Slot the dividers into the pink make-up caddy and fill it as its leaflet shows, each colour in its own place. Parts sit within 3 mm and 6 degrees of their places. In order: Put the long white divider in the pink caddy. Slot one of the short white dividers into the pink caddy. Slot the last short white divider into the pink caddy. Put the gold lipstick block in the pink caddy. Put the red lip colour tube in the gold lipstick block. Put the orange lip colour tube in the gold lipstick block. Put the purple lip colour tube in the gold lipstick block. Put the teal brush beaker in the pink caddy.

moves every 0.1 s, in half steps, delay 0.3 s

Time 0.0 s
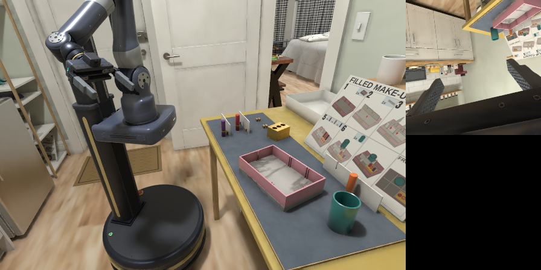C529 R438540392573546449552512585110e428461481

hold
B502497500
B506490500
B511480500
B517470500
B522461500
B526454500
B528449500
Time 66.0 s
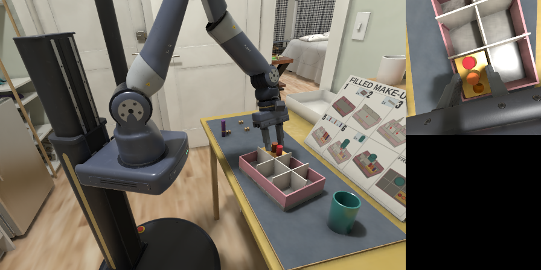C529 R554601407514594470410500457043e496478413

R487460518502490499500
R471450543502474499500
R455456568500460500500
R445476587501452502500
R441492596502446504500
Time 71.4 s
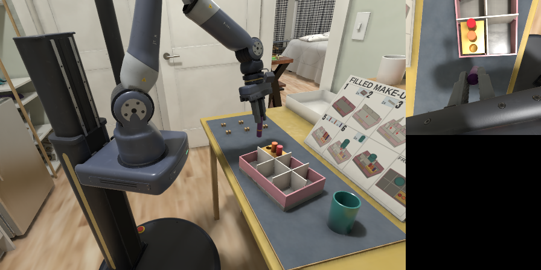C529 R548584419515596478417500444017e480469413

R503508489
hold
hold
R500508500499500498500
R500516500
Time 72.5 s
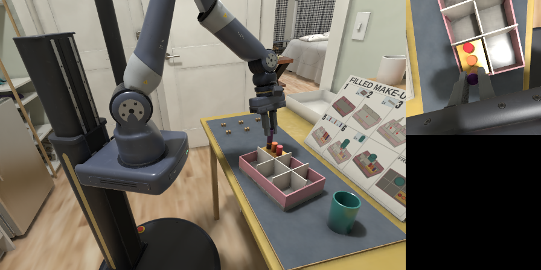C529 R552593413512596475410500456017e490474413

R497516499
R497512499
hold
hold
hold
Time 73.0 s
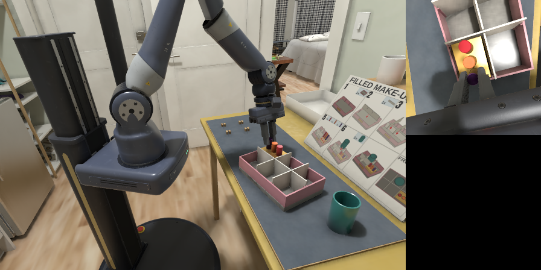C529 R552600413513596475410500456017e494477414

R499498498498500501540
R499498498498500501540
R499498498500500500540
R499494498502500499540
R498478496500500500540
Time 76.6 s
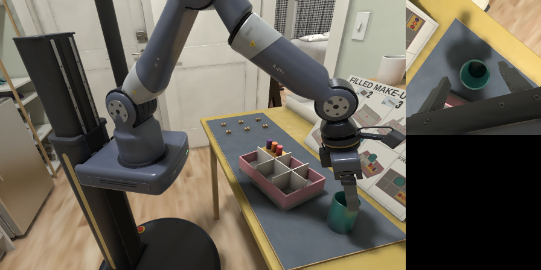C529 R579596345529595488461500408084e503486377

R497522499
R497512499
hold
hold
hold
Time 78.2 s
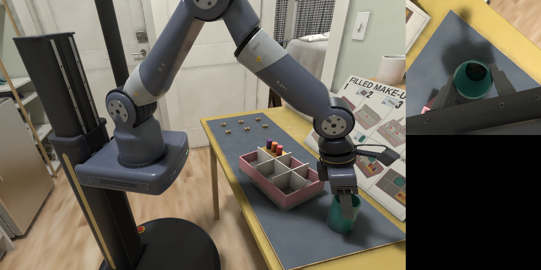C529 R579605345528595488462499408055e506490376

R495418503
R481410520500496500500
R461416545500492500500
R443440566500490500500
R431470582500486500500
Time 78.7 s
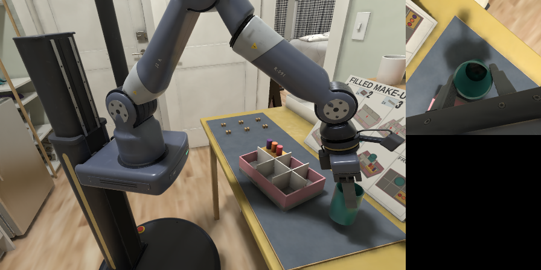C529 R579591346529595487462499407055e498481380

R424492590500484500500
R422498591502486499500
R425500587503486501500
R432504576501486502500
R449510558500490500500
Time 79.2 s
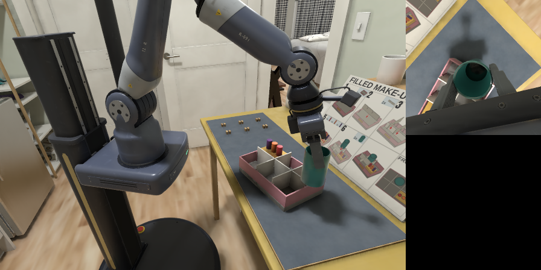C529 R562581366531595490473499404055e480469391

R467514539500494500500
R482512521501496502500
hold
hold
hold
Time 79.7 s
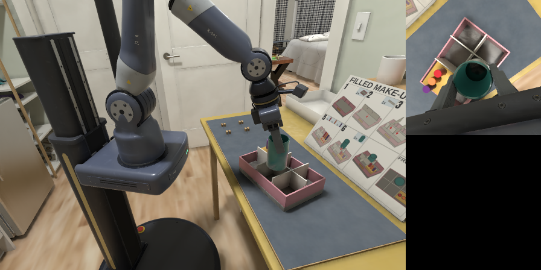C529 R548583383531595493483499402055e473465396

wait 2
R499500498
hold
R499498498
R499498498
hold
R499500498
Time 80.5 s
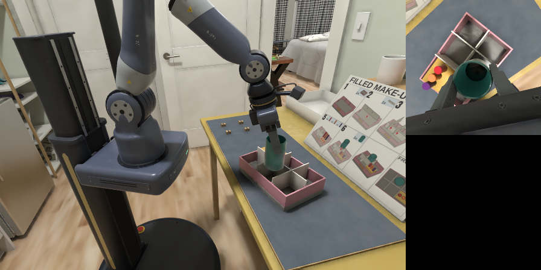C529 R548584383531595494483499401055e473466396

R499512498
R501526497502498499500
R501536497
R499538498
R497540499
R497538499
R499530498
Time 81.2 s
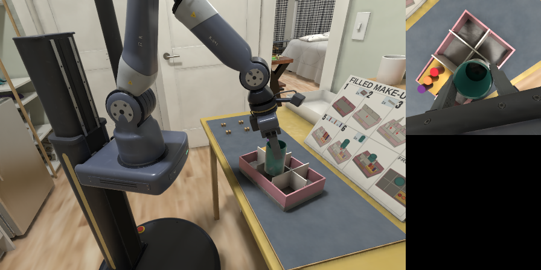C529 R548590383531595495484500401055e480468395

R500520500
R498514501
R497510499
R497504499
hold
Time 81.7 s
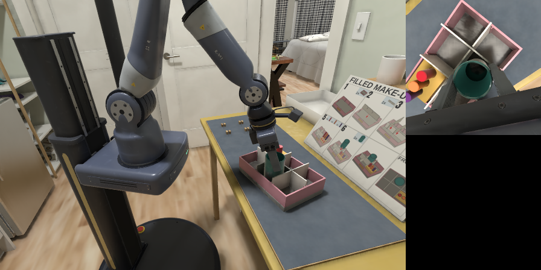C529 R548599383531595495484500401055e486471394

hold
R500498500500500500521
hold
hold
R497500499
hold
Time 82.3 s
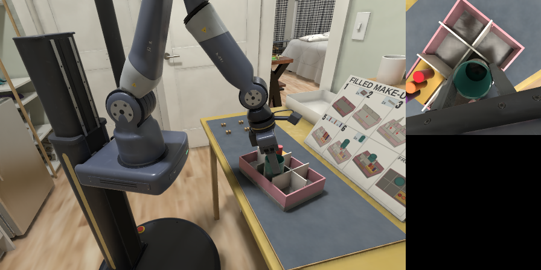C529 R548600383531595495484500401061e487472394

hold
R499490498
R499472498
R496450500
R492430502
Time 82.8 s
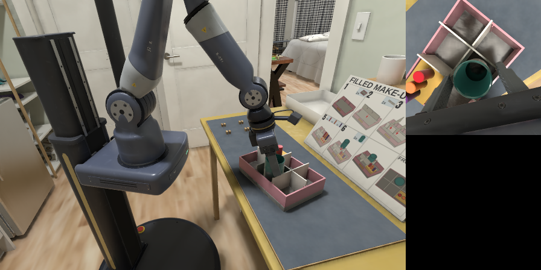C529 R548600383531595495484500401076e486471394

R481422503
R463426504499500498500
R449438507501502497500
R440446510501502497500
R443458509499500498500
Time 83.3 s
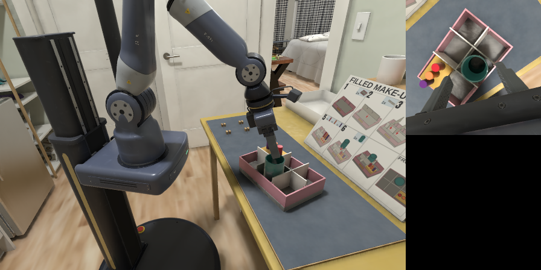C529 R544582383532595495484500401076e468464397

R455470506499500498500
R474484503
R491494500
R497498499500500500500
R500500500
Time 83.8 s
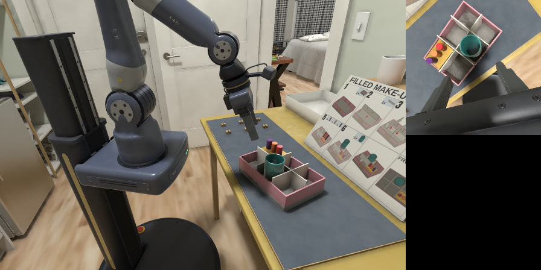C529 R531571386534594494483500401076e448461400

hold
hold
hold
hold
hold
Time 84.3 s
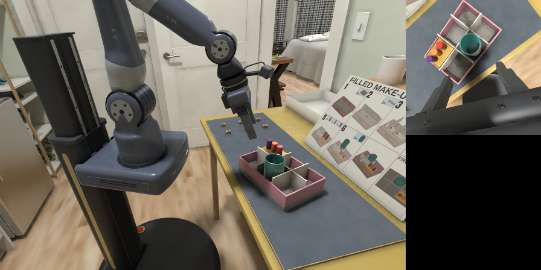C529 R531571386534594494483500401076e447461400

hold
hold
hold
hold
hold
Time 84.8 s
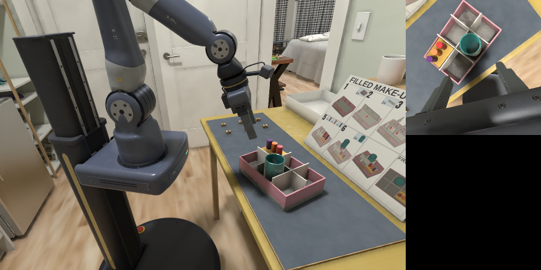C529 R531571386534594494483500401076e447461400

hold
hold
hold
hold
hold
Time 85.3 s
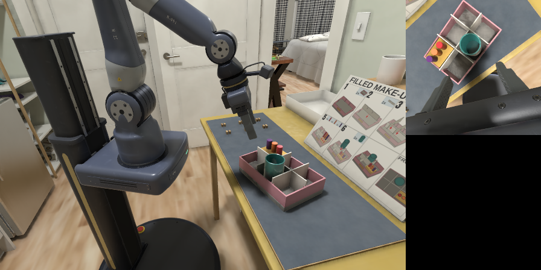C529 R531571386534594494483500401076e447461400

done
